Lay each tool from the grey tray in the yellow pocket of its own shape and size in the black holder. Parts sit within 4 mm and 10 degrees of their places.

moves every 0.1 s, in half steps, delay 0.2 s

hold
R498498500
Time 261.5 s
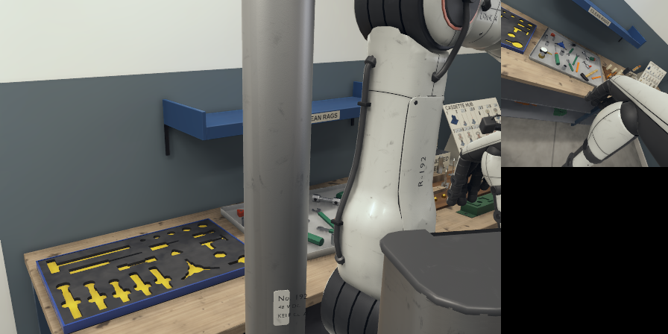C517 R609588462499600500487500599136t521485675i530648677m506649678r482650673l460647646e538493374

hold
Re498510498
Re496518497
Re494522497
Re494524497
R500496500e494528497
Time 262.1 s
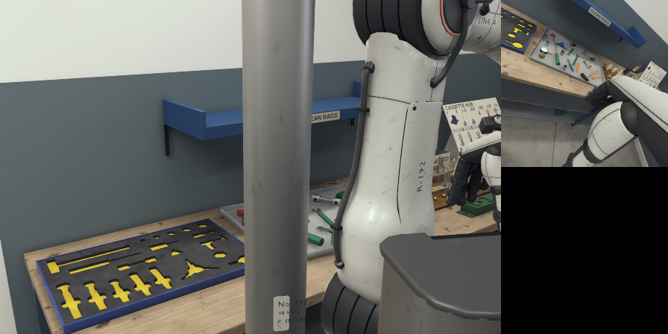C517 R609588462499600500487500599136t521485675i530648677m506649678r482650673l460647646e538495373

Re494530497
Re495534495
Re495538495
Re494542497
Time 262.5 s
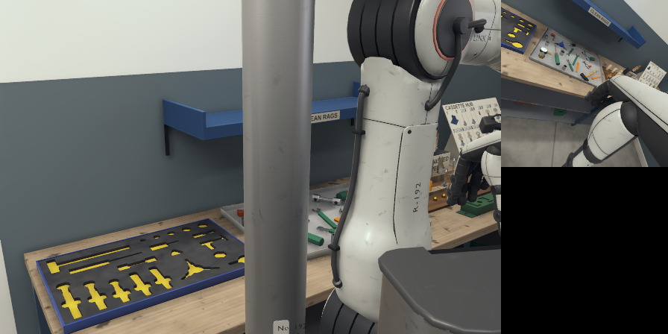C517 R609588462499600500487500599136t521485675i530648677m506649678r482650673l460647646e536500372

Re494542497
Re496542497
Re496540497
Re498540498
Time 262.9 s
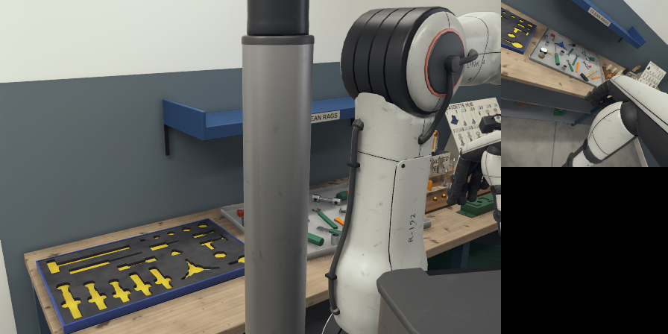C517 R609588462500600500487500599136t521485675i530648677m506649678r482650673l460647646e535509371

Re498540500
Re498540500
Re500542500
R500500500e500542500
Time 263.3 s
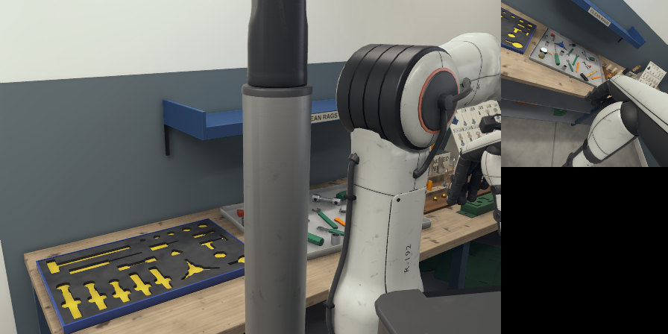C517 R609588462499600500487500599136t521485675i530648677m506649678r482650673l460647646e534518371

Re502542500
Re502542500
Re502540502
Re502532502
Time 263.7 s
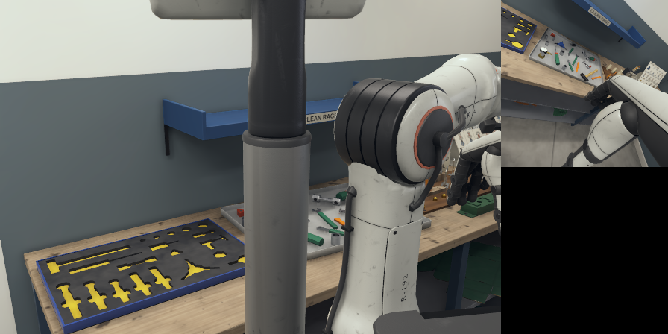C517 R609588462499600500487500599136t521485675i530648677m506649678r482650673l460647646e534527371

Re502526502
Re502520500
R498502500e502516500
Re502512500
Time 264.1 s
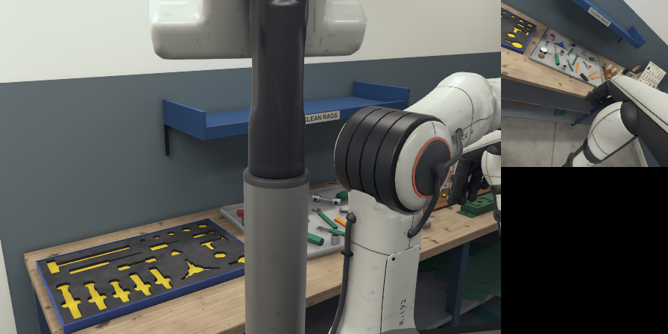C517 R609588462500600500487500599136t521485675i530648677m506649678r482650673l460647646e535534371

hold
hold
hold
hold
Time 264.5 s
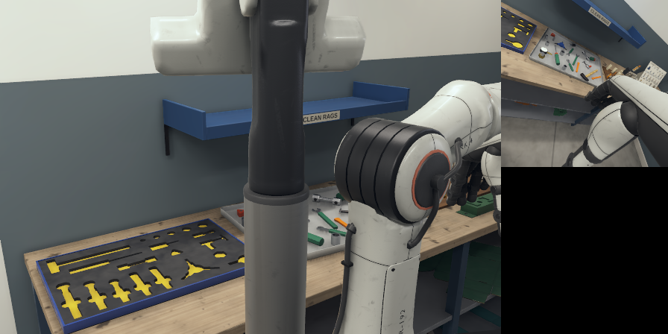C517 R609588462499600500487500599136t521485675i530648677m506649678r482650673l460647646e535537371

B501499501
B507494505
B516486512
B525478519
B533471524
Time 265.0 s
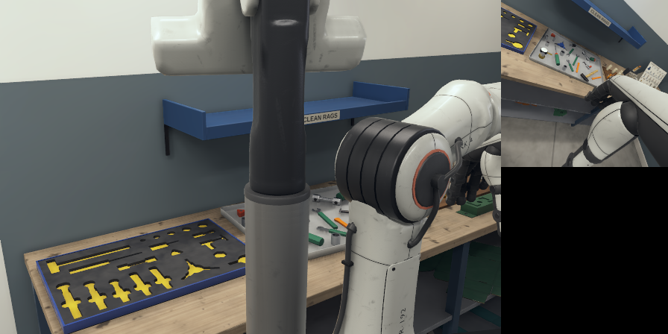C517 R609588464499600500487500599136t521484675i530648677m506649678r482650673l460647646e536537372

B540466529
B545463533
B548460536
B549459537
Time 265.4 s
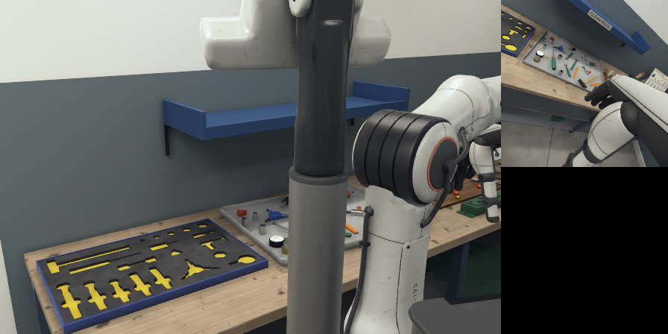C517 R611588480499600500481500598136t521484675i530648677m506649678r482650673l460647646e544537387

R500500500 B548459536
B546461535
B541465531
B535470527
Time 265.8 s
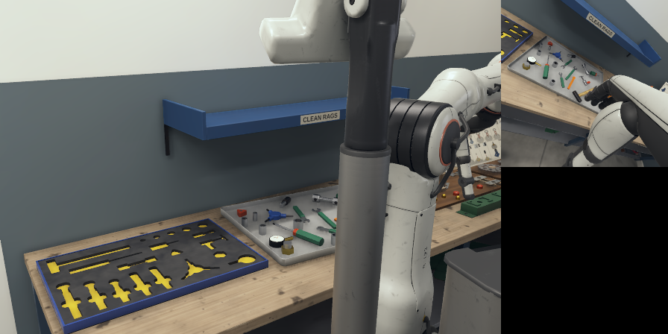C517 R611588515499600500469500595136t521484675i530648677m506649678r482650673l460647646e555537411

B528477521
B520483515
B510491508
hold
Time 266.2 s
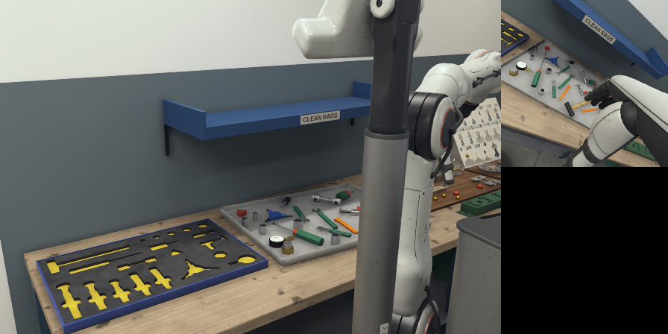C517 R609588538499600499461500592136t521484675i530648677m506649678r482650673l460647646e562537430

hold
hold
hold
hold
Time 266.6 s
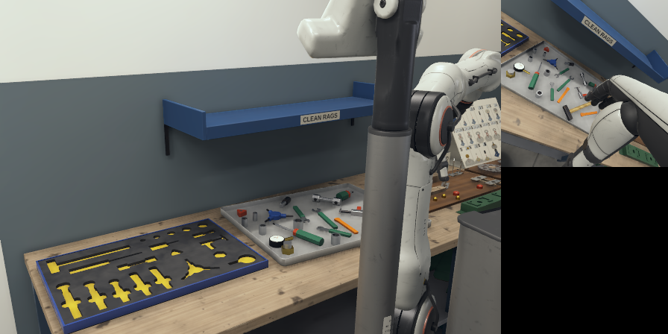C517 R608588541499600500460500592136t521484675i530648677m506649678r482650673l460647646e563537433

hold
Ri500501500
Rt525513503i501510496m500505500r500501500
Rt568554495i503528486m500523496r499511497l499503499
Rt582596470i506548468m500543486r497531487l494509494
Rt547620442i507542467m501553473r495537481l489518486
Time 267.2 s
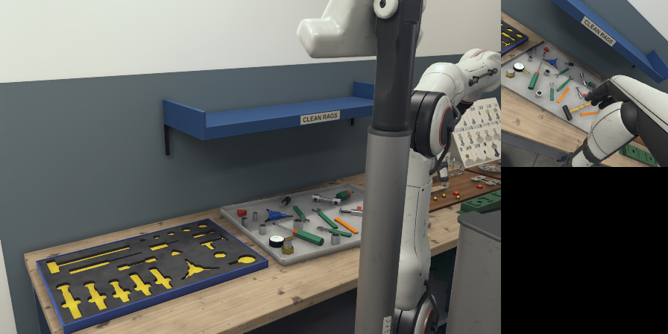C517 R608588541499600500460500592136t529487676i530650676m506651678r482650673l460647646e563537433

Rt488607438i504523479m501535479r494537474l487520482
Rt467564461i502509490m500517486l489519481
Rt480521489i501506493m500509491r499508492l494508492
Rt494501503i502502497m500494506r500498502l498504496
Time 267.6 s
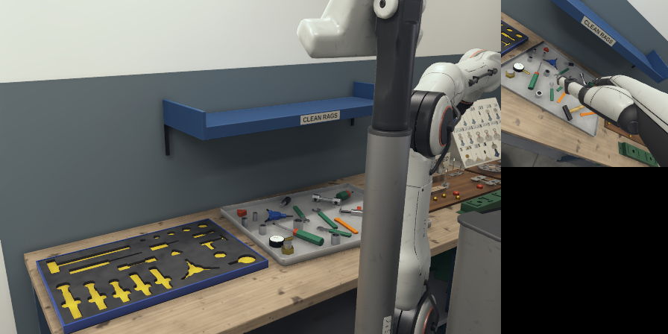C517 R608588541499600500460500592060t606621621i537696647m506709654r477692652l450662635e563537433

Rt494489514i503488510m500427532r502466523l500490508
Rt484480520i503470522m501359503r507389519l509437522
Rt472474519i503473518m501368438r510361461l520392490
Rt473480511i502483509m501430419r507406413l521406442
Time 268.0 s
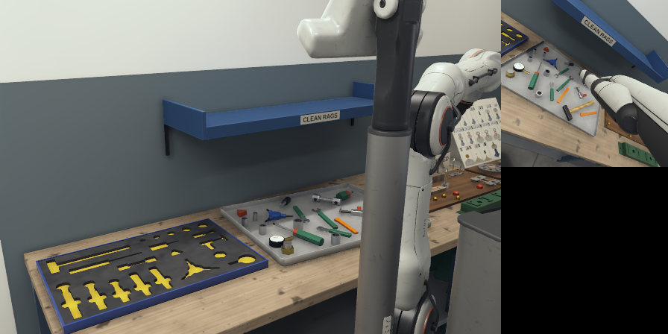C517 R608588541499600500460500592028t581640615i539691652m506689668r476690653l445666631e563537433

Rt481488505i501496501l523461434
Rt492496501i500498500l506495466
Rt499497500i500501498m500501491r500501494l499501487
R501500503t500498500i501503498l499501495
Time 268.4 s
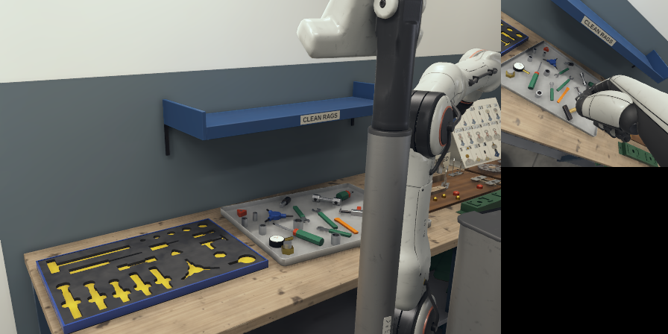C517 R608588541500600500460500592000t549613634i541656674m508556600r486553589l469552592e563537433

R505502512t500498500i501504497l500501497
R511510526500502500500i501504497l501500498
R517536540502506501500i501505496
R523562552502506501500
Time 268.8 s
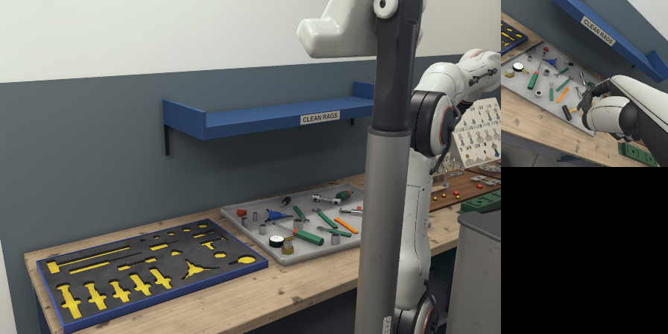C517 R609588542499600500460500592000t547611634i540651676m508557591r486554583l468553579e564537434

R524576558503506499500i499497499
R524578558504506500500i500501499
R524580558504506500500
R526580558504506500500
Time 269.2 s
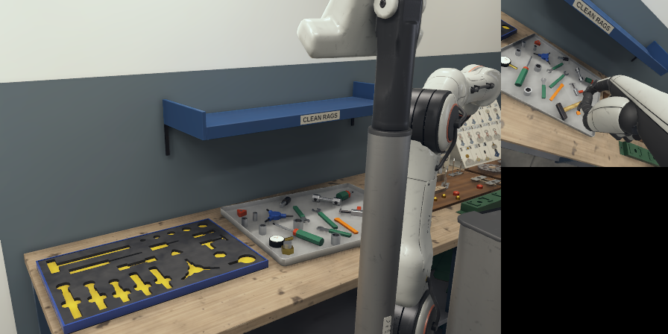C517 R613598551498600500463500593000t547610634i541655673m508557591r486554583l469553578e569537442

R524578558505506498500
R526578558505506498500i500501500
R526578558505506498500
R526580558505506498500
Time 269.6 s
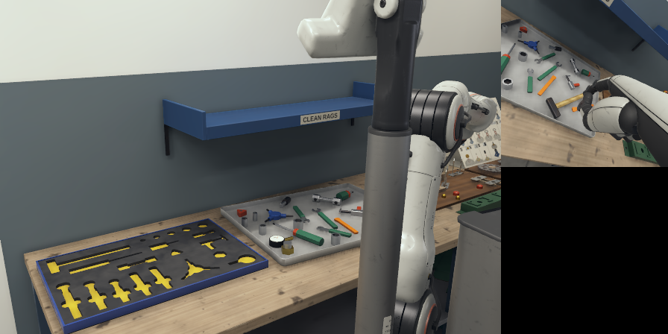C517 R619617566498600501468498595000t547610634i541655672m508557591r486554583l469553578e576540452

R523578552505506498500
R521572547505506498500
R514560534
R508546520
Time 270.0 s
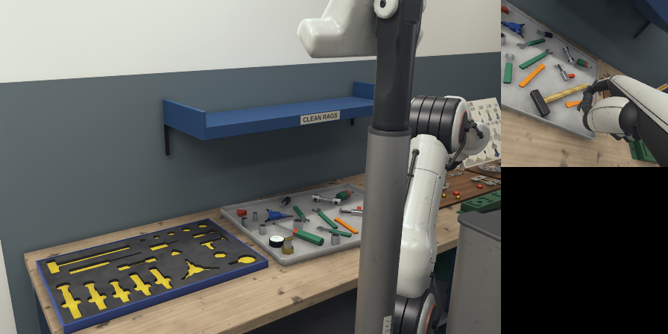C517 R624634579498600503472497596000t547610634i541656672m508557591r486554583l469553578e584545464

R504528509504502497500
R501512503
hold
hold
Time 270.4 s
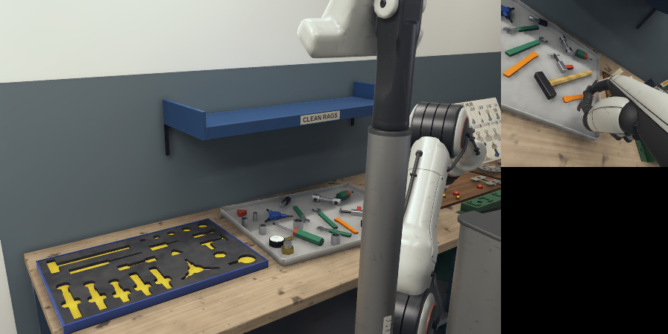C517 R627645584498600504474496596000t547610634i541656672m508557591r486554583l469553578e588548470

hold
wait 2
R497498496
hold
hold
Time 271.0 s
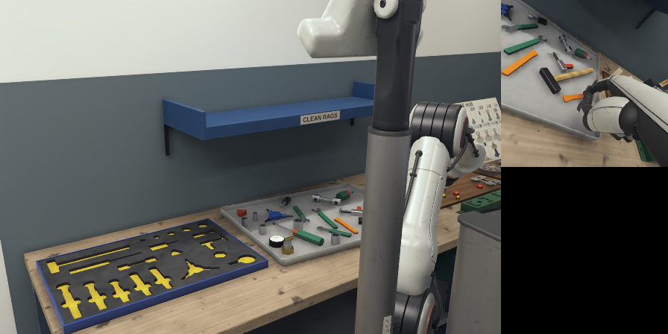C517 R627646584499600505474495596000t547610634i541656672m508557591r486554583l469553578e588548470

hold
R489482503500496500500
R475468510500492500500
R449470521500484500500
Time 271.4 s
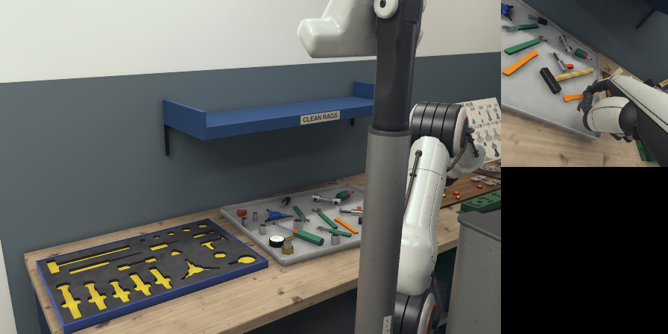C517 R627646584499600505474495596000t547610634i541656672m508557591r486554583l469553578e587548470

R424484530499474502500
R411490537499470502500
R415494535500472500500
R434504527502478501500
